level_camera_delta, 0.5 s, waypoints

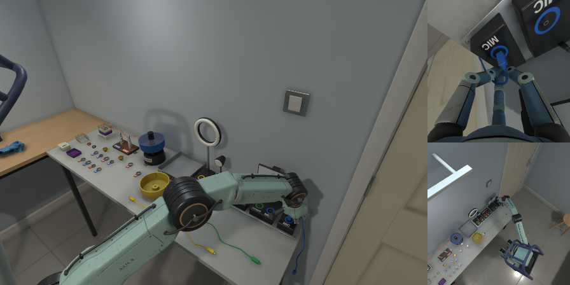R 319 745 627, 31 89 34, 13 -39 91, 0, tips 0 -6 147, 7 5 148, -7 5 148. Base. Camera 818, 0 54 84, 100 1 0

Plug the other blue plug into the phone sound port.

R500500499499500500518t500520491i476485486m523486487 B500500500
